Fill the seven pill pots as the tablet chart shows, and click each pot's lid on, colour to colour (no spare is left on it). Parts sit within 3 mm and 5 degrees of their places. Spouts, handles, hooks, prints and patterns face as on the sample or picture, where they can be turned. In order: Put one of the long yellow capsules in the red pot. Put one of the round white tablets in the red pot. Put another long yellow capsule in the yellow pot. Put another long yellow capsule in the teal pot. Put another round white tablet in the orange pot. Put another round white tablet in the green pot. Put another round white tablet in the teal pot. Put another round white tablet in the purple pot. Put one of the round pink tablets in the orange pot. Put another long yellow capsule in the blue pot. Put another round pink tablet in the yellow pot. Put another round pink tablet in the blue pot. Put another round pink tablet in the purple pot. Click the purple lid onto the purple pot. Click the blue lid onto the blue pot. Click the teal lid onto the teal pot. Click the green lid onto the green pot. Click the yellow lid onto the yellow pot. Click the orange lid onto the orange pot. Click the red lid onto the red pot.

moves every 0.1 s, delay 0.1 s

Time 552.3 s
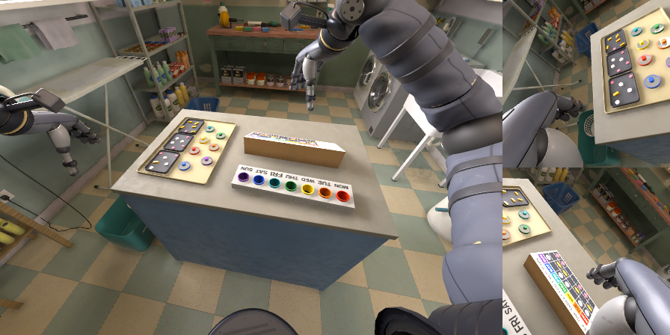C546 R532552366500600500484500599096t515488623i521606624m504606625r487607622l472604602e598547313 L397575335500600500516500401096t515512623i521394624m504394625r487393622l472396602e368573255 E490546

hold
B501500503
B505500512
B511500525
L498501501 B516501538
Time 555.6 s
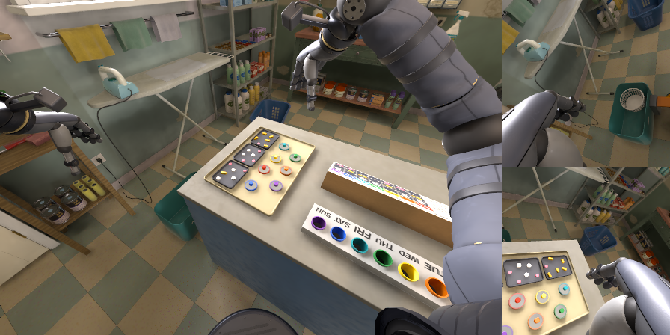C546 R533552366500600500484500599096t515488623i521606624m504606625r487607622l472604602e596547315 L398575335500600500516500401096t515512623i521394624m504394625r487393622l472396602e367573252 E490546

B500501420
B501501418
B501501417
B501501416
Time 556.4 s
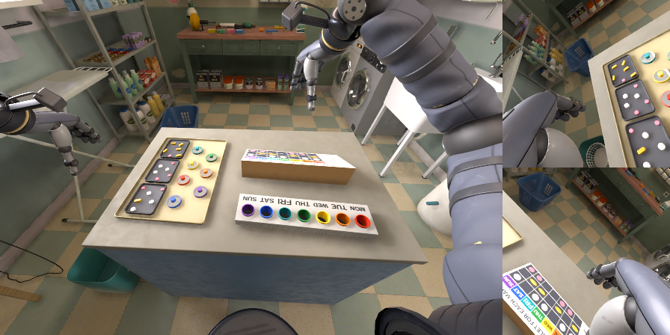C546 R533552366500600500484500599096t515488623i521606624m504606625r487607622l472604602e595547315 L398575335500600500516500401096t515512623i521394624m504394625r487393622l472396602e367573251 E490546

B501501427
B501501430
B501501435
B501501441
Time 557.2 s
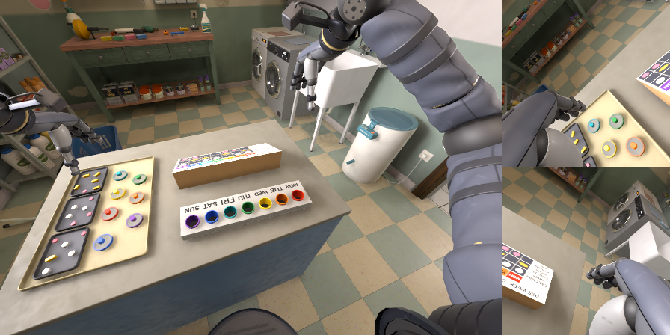C546 R533552366500600500484500599096t515488623i521606624m504606625r487607622l472604602e597548314 L398575335500600500516500401096t515512623i521394624m504394625r487393622l472396602e367573253 E490546

B501501475
R498499500 B500501483
L499500499 B500501491
hold
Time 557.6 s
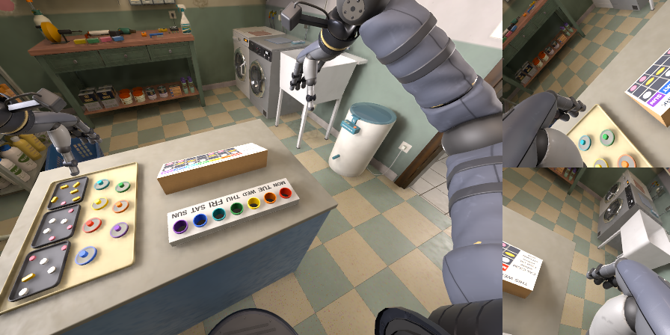C546 R532552366500600500484500599096t515488623i521606624m504606625r487607622l472604602e598547313 L398575335500600500516500401096t515512623i521394624m504394625r487393622l472396602e368573254 E490546

hold
R499500500
hold
hold
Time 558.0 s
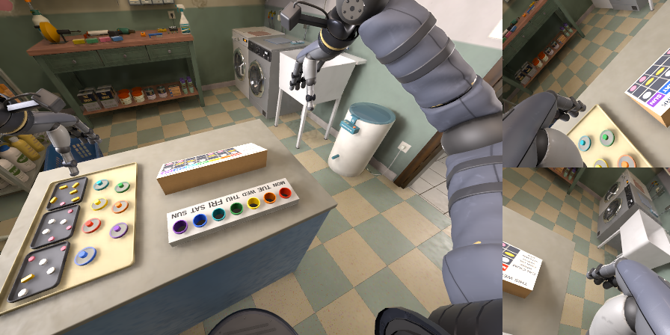C546 R532552366500600500484500599096t515488623i521606624m504606625r487607622l472604602e598547313 L398575335500600500516500401096t515512623i521394624m504394625r487393622l472396602e368573255 E490546

hold
hold
B500500500 E509499
E532496
E564492
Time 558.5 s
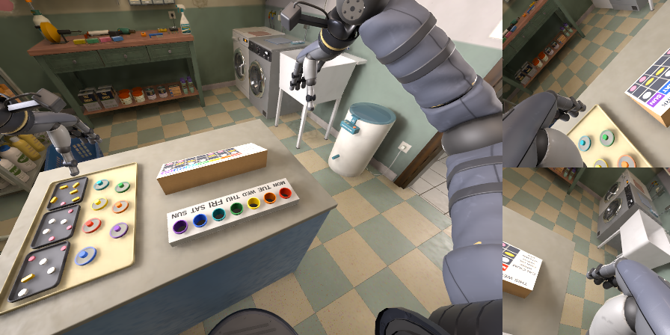C546 R533552366500600500484500599096t515488623i521606624m504606625r487607622l472604602e598547312 L398575336500600500516500401096t515512623i521394624m504394625r487393622l472396602e368573256 E491546

E590489
E598488
E585490
E555494
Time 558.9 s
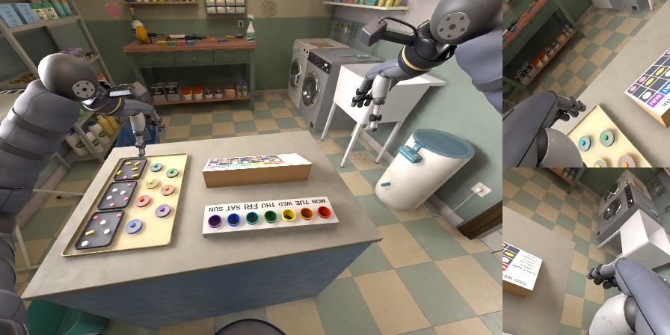C543 R574553347500600500516500599096t515488623i521606624m504606625r487607622l472604602e619548276 L437576361500600500484500401096t515512623i521394624m504394625r487393622l472396602e383574295 E509543

hold
hold
hold
hold
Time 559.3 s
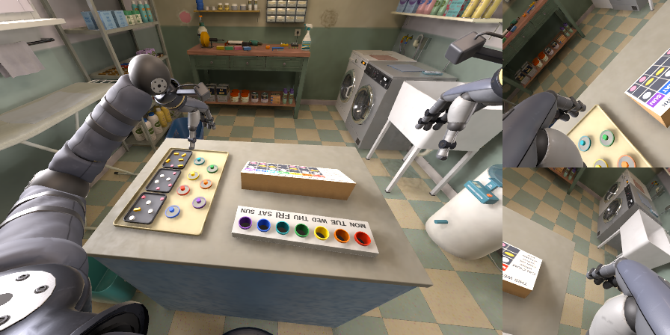C542 R595553331500600500534500594096t515488623i521606624m504606625r487607622l472604602e626549252 L463576370500600500466500406096t515512623i521394624m504394625r487393622l472396602e398574315 E520542

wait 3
Li499500500m500507500r500502500
Li497500500m500533494r500520501l501508504
Li495500500m501556473r501552487l503537506
Li495500500m502552456r502563458l507561486
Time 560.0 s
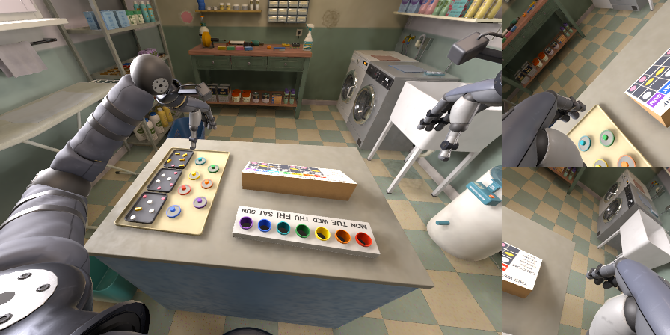C542 R596553330500600500535500594096t515488623i521606624m504606625r487607622l472604602e626549252 L463576371500600500465500406096t515512623i520394624m504404625r488398622l472397603e398574316 E520542

Lm502529460r502544447l506556457
Lm501509477r502516459l505528452
Lm501503491r501502485l501504471
Lm500501494r500500498l500499493
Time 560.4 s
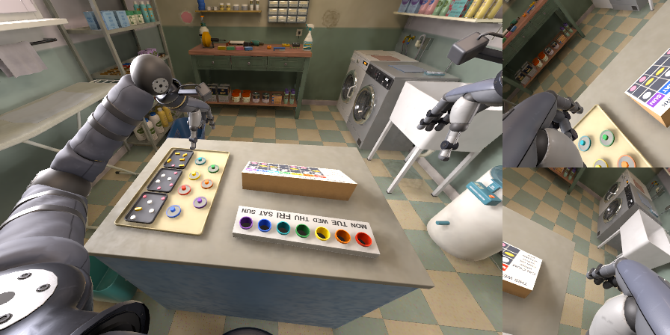C542 R596553330500600500535500594096t515488623i521606624m504606625r487607622l472604602e626549252 L463576371500600500465500406072t515512623i515395624m506456580r490460572l479463570e398574316 E520542

Lr500500498l500500498
Lr500499497l500500498
Ll500500498
Lr500500498
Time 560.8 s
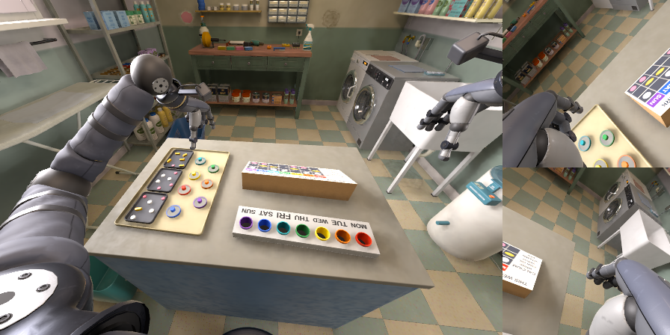C542 R596553330500600500535500594096t515488623i521606624m504606625r487607622l472604602e626549252 L463576371500600500465500406072t515512623i515395624m506457574r490460568l479461561e398574316 E520542

hold
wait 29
L492505496t500492502i500514502
L482512492500499500500t500488501i500517498
L471519488500496500500t500489501i500516496
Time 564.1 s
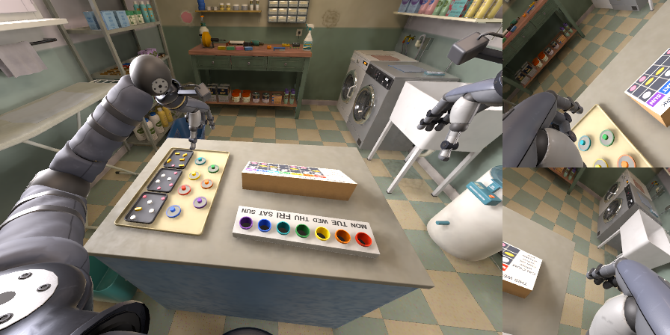C542 R596554330500600500535500594096t515488623i521606624m504606625r487607622l472604602e626549252 L462577370500600500465500406069t515511623i515397624m506457574r490460566l479461560e396574314 E520542

L463523486500493500500t500490499i500512487
L461525484500492500500t500491494i501512485
L461525484500491500500t500488487i501511488
L465523485500491500500t500488483i501510494
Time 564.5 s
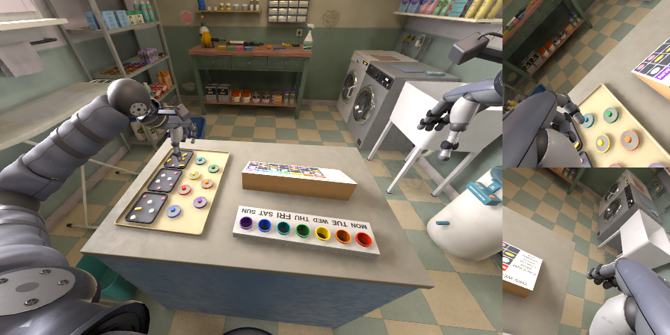C542 R596553330500600500535500594096t515488623i521606624m504606625r487607622l472604602e626549252 L448586364500600500474500404043t515496623i515420613m506457574r490460566l479461560e381570298 E520542

L467522485500492500500t500490487i501509499e479418453
L466523485500491500500t501488493i501505500
L461524485500489500500t502490498i501505500
L458527483500489500500t501492500i500501500
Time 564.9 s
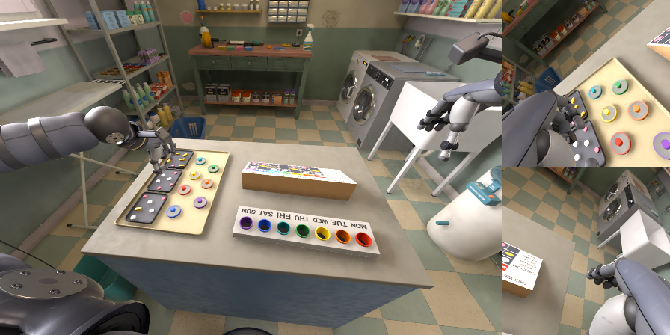C542 R596553330500600500535500594096t515488623i521606624m504606625r487607622l472604602e626549252 L432597358500600500487500401023t516482607i517431608m506457574r490460566l479461560e370540278 E520542

L455528482500488499500t500499499i501505498m500500499r500500499l500500499
L456529482500488500500t500502500i500502500m500499500r500499500
L458531483500489500500t500499500i500502500
L462534484500489500500t501497500m500500501r500500501
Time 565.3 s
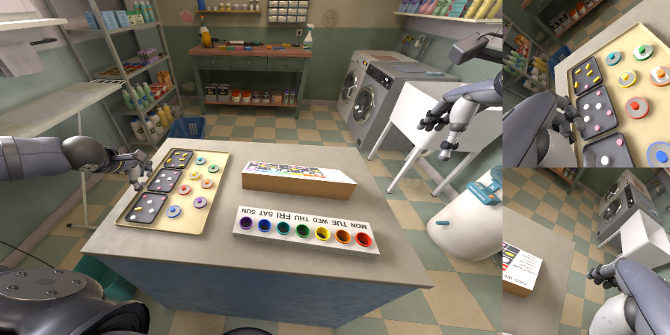C542 R596553330500600500535500594096t515488623i521606624m504606625r487607622l472604602e626549252 L414609351500600500504500400015t517476606i518435607m506457573r490460566l479461559e371526267 E520542

L471539488500490501500t501496500l500500501
L481540493500491501500t500496498i501505498m500501500r500500499l501500500
L491535497500493500500t501491497i502510496m500500497r500500497l501499498
L498526499500496500500t500498499i500502499m500500499r500500499l501500500
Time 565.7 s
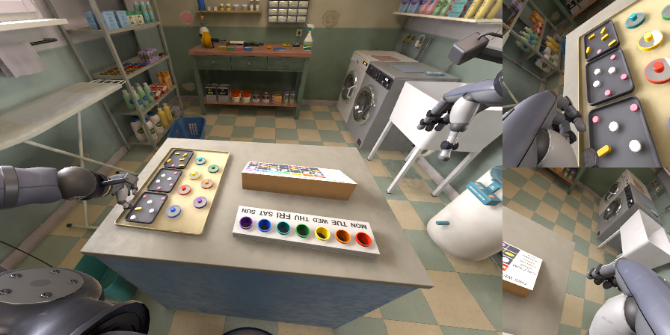C542 R596553330500600500535500594096t515488623i521606624m504606625r487607622l472604602e626549252 L401625346500600500519500402011t518472606i518435607m506457574r490460566l479461560e370530266 E520542

L500514500500498501500t500501502i499496502m500500501r500500501l500500501
Lt500504502m500500502
hold
Lt500501500
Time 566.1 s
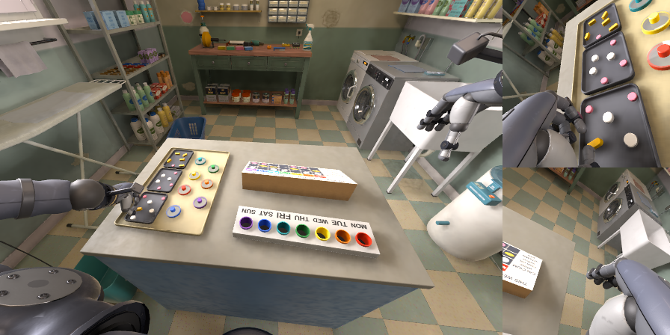C542 R596554330500600500535500594096t515488623i521606624m504606625r487607622l472604602e626549252 L400632345500600500523500403009t518470606i518436608m506457574r490460566l479461560e369535268 E520542

L501501500500499500500
L501507500500495500500
L500513500500492500500
L500513500500494500500
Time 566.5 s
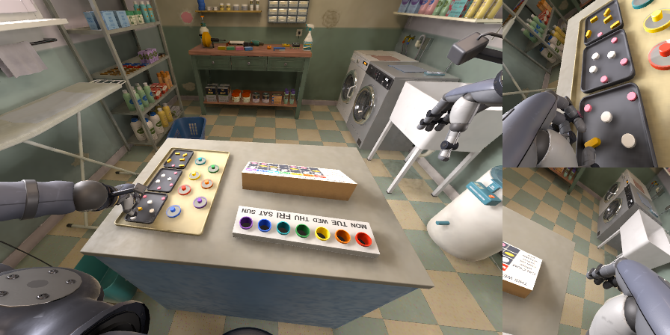C542 R596553330500600500535500594096t515488623i521606624m504606625r487607622l472604602e626549252 L400634345500600500528500404010t518471606i517435608m506457574r490460566l479461560e369536269 E520542

L500510500
L500506500
hold
hold
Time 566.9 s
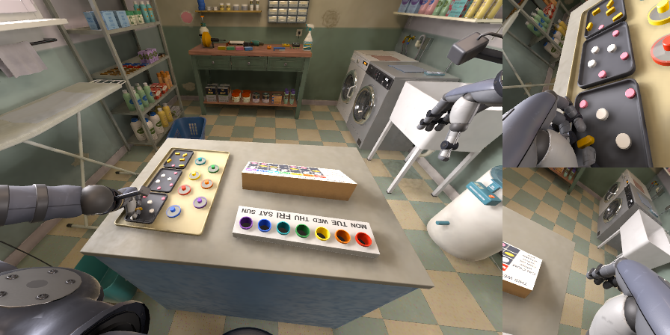C542 R596553330500600500535500594096t515488623i521606624m504606625r487607622l472604602e626549252 L400637346500600501531501405010t518471606i518435607m506457574r490460566l479461560e368539272 E520542

hold
Lt500495500i501504500
hold
Li500504500
Li500504500
Li500504501
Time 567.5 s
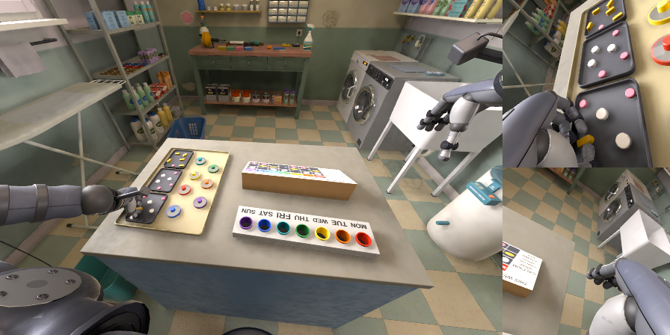C542 R596554330500600500535500594096t515488623i521606624m504606625r487607622l472604602e626549252 L400638346500600501531501405004t518467606i518439607m506457574r490460566l479461560e369539272 E520542

Lt500499501i500504501
Lt500498501i500504501
Lt500497500i501504500
Lt500499500i500500501
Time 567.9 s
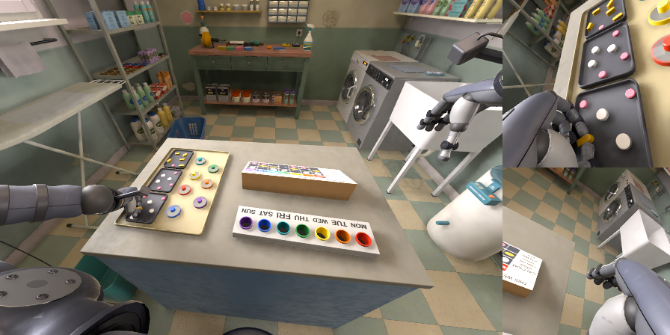C542 R596554330500600500535500594096t515488623i521606624m504606625r487607622l472604602e626549252 L400637346500600501531501405001t518466607i518443608m506457574r490460566l479461560e369539272 E520542

Lt500499499i500502499m500500499r500500499l500500499
Lt500498498i500503498m500500497r500500497l500500497
L499502499499500500500l501500497
Lt501496498i501504498m500500497r500500497
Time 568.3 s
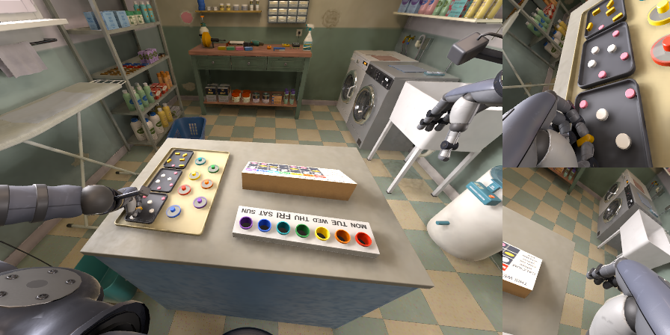C542 R596554330500600500535500594096t515488623i521606624m504606625r487607622l472604602e626549252 L400637346500600501531501405000t517465606i519444607m506457573r490460565l479461559e369539272 E520542

Li501503499m500500497r500500497l501499497
Lm500500497
Lt500497499m500500497r500500497
Lm500500497r500500497l500500498
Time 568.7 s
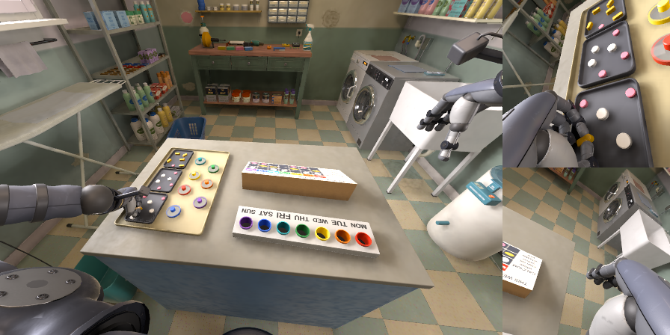C542 R596553330500600500535500594096t515488623i521606624m504606625r487607622l472604602e626549252 L400637346500600500531500405000t518465606i519444607m506457569r490460561l479460555e369539272 E520542

L500500499
L500497499m500499498r500499498l500499498
L500494500
L500491500
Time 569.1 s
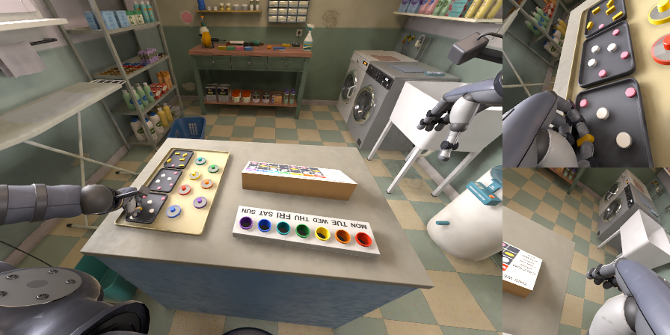C542 R596553330500600500535500594096t515488623i521606624m504606625r487607622l472604602e626549252 L400637345500600500531500405000t518465606i519444607m506456566r490460559l479460553e369539271 E520542

L501488500i500504499m500500499r499499499
L501480500
L505473500
L521472499
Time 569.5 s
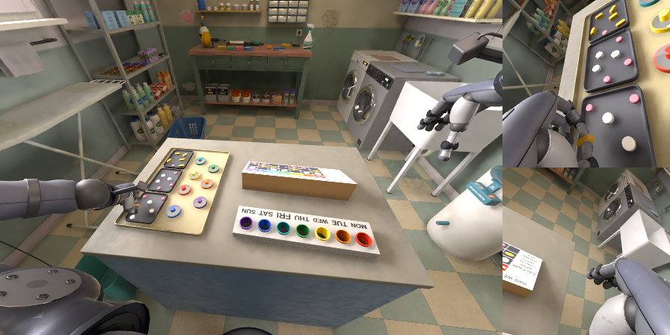C542 R596553330500600500535500594096t515488623i521606624m504606625r487607622l472604602e626549252 L400631345500600500531500405000t518465606i519444608m506456565r490458558l479459552e369536269 E520542

L537477497500501500500
L548487497500504500500
L554495498500507500500
L556499498500509500500
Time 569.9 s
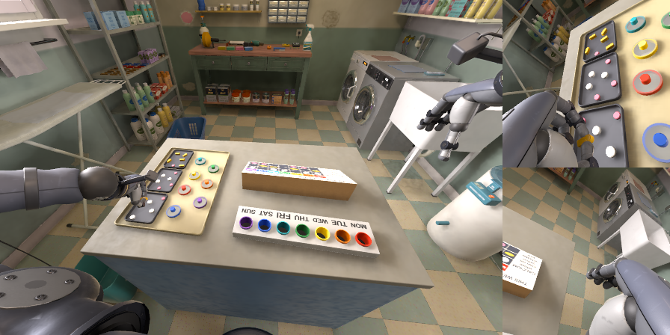C542 R596553330500600500535500594096t515488623i521606624m504606625r487607622l472604602e626549252 L414622344500600500529500404000t518465606i519444608m506456565r490458558l479459552e369537271 E520542

L556500497500509500500
L556500496500510499500
L556500497500511499500
L555501497500511500500
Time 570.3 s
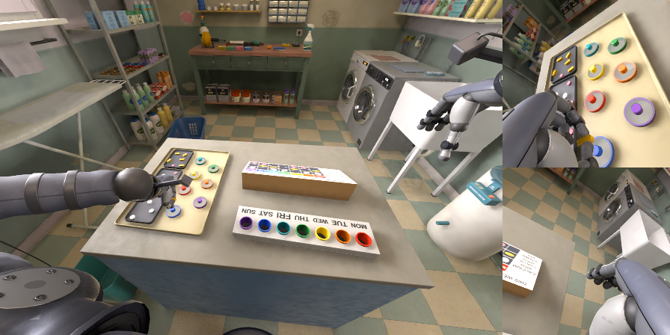C542 R596553330500600500535500594096t515488623i521606624m504606625r487607622l472604602e626549252 L439621343500600500516500401000t518465606i519444608m506456565r490458558l479459552e371553284 E520542

L555501496500511500500
L556500496500512500500e532542537
L556500496500512500500
L556500496500512500500
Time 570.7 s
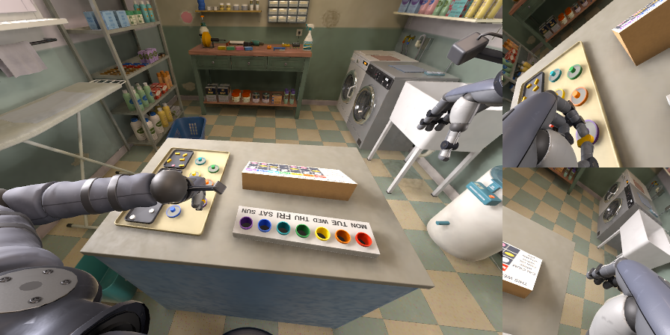C542 R596553330500600500535500594096t515488623i521606624m504606625r487607622l472604602e626549252 L463622341500600500498500400000t518465606i519444608m506456565r490458558l479459552e382573300 E520542

L556500495500513500500
L555500494500513500500
L555500493500513499500e546518525
L555500493500513499500
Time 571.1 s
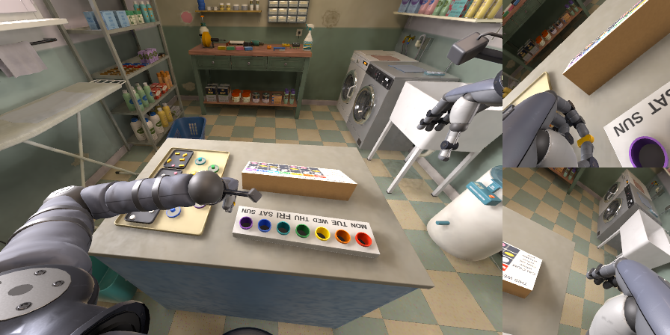C542 R596553330500600500535500594096t515488623i521606624m504606625r487607622l472604602e626549252 L490622338500600500477500403000t518465606i519444608m506456565r490458558l479459552e407589316 E520542

L555499493500513500500
L555499492500513500500
L555500492500513499500
L555500492501513499500t501497499i501504497e546503511
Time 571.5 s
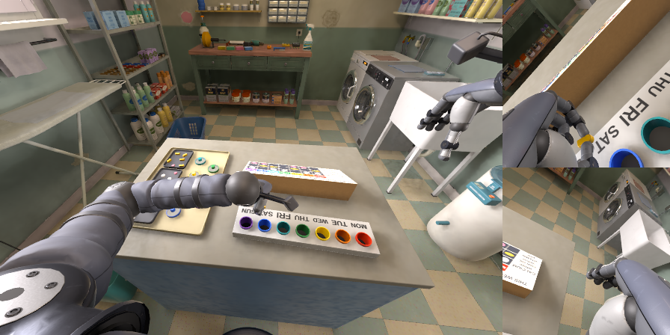C542 R596553330500600500535500594096t515488623i521606624m504606625r487607622l472604602e626549252 L511621335500600500461500408000t518465606i519444608m506456565r490458558l479459552e423593322 E520542

L554500491501513500500e546500509
L554499490500512500500e546499506
L555500490500512499500e546499503
L555500491500512499500e545497501
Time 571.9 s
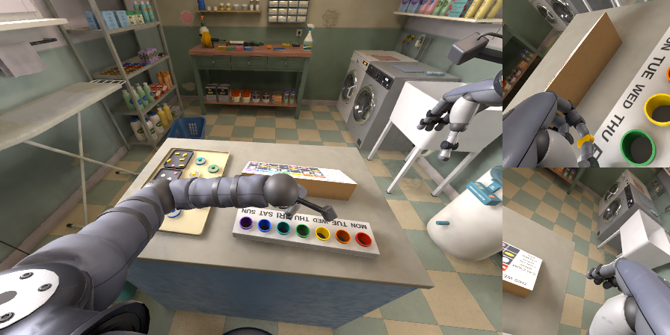C542 R596554330500600500535500594096t515488623i521606624m504606625r487607622l472604602e626549252 L535622331499600500444500417000t518465606i519444607m506456565r490458558l479459552e444594325 E520542

L554500491500511499500
L554499491500511499500
L554499490500510499500
L553500485500509500500
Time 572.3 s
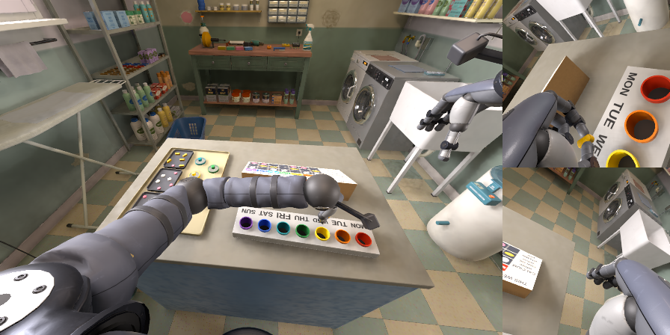C542 R596554330500600500535500594096t515488623i521606624m504606625r487607622l472604602e626549252 L559622327500600500430500428000t518465606i519444607m506456565r490458558l479459552e464592324 E520542

L549501479500509500500e541490490
L538505473500509499500e531486494
L525510472500507499500e520484498
L512515482500504499500e509488501
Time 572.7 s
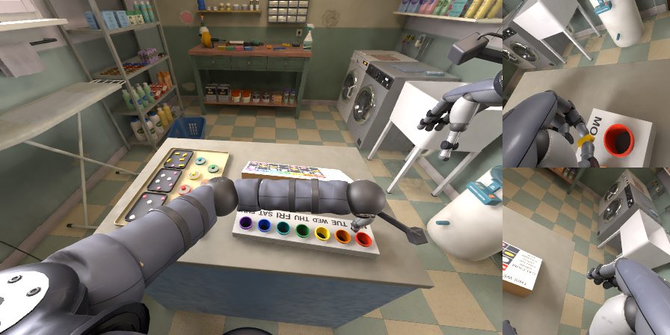C542 R596554330500600500535500594096t515488623i521606624m504606625r487607622l472604602e626549252 L579622318499600500421499439000t518465606i519444607m506456565r490458558l479459552e481587321 E520542

L503516494e501494502
L499511500e498498502
hold
hold
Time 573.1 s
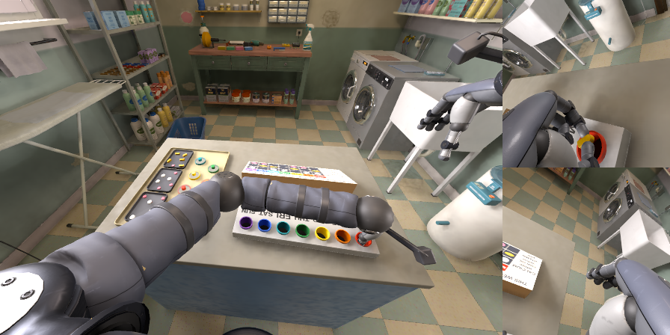C542 R596553330500600500535500594096t515488623i521606624m504606625r487607622l472604602e626549252 L582628314500600500419500442000t518465606i519444607m506456565r490458558l479459552e484584321 E520542

Lt500497499
L500499500t500498500i500502499e500497501
L500499500t500501500i500499500e500492503
L500498500t500502500i500498500e500490504
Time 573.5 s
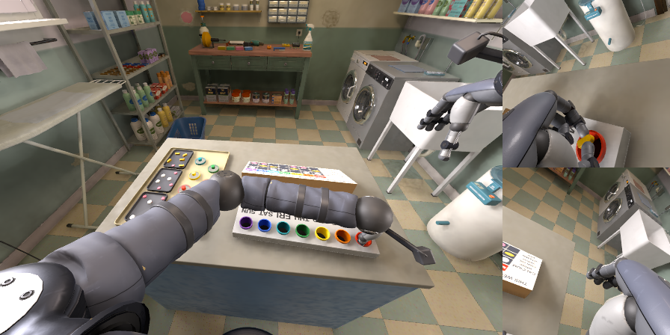C542 R596553330500600500535500594096t515488623i521606624m504606625r487607622l472604602e626549252 L582628314500600500419500441000t518465607i519444608m506456565r490458558l479459552e484583321 E520542

L499495500t500503500i500497500e500490504
L497487501t500504500i499496500e498489505
L491478504t500507500i499491500m500500503r500500502l500501502e493487508
L475480510t499505500i499492500m500500506r500500504l500501504
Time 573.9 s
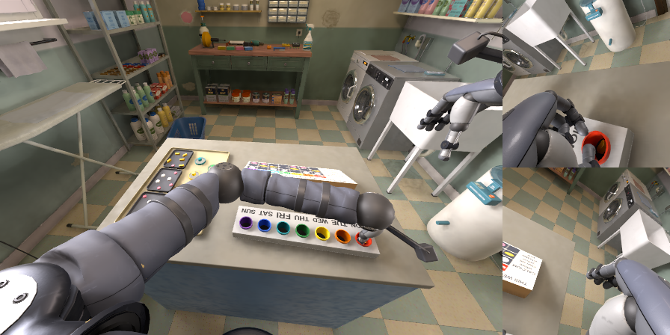C542 R596553330500600500535500594096t515488623i521606624m504606625r487607622l472604602e626549252 L581624314500600500419500441006t518469607i518440608m506456565r490458558l479459552e484579323 E520542

L459487516500499500500m500501507r500501503l500501503
L451494520500496500500m500500506r500500502
L448498521500494500500m500500504r500500502l500500502
L448500520500493500500r500500502
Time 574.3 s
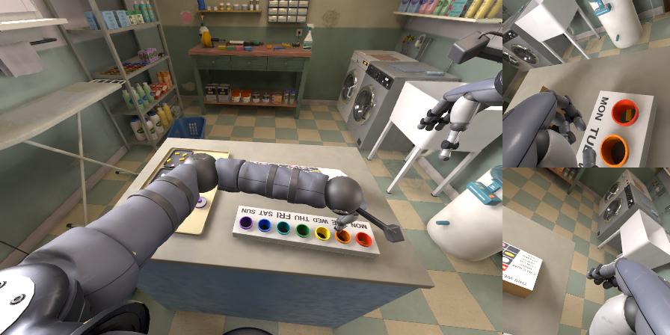C542 R596553330500600500535500594096t515488623i521606624m504606625r487607622l472604602e626549252 L564619321501600500421501438013t517473607i518433608m506457572r490459561l478460555e470577329 E520542

L448500520500493501500r500500502
L448500521500492501500r500500502l501500502
L448501521499492500500r500500502
L448500521499491500500
